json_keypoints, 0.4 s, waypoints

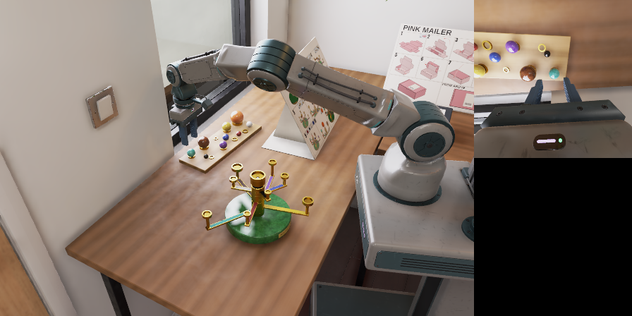R 692 -185 87, 0 0 -100, 32 95 0, 42. Base. Camera 338 831 758, 16 -80 -58, -98 -17 -3
{"arm": {"points": [692.2, -185.1, 207.1, 682.0, -214.5, 87.2, 702.0, -156.1, 87.1]}, "base": [0.0, 0.0, 0.000]}

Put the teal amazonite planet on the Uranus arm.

{"arm": {"points": [692.1, -181.6, 153.8, 681.8, -211.0, 33.9, 701.9, -152.6, 33.8]}, "base": [0.2, 0.0, 0.000]}
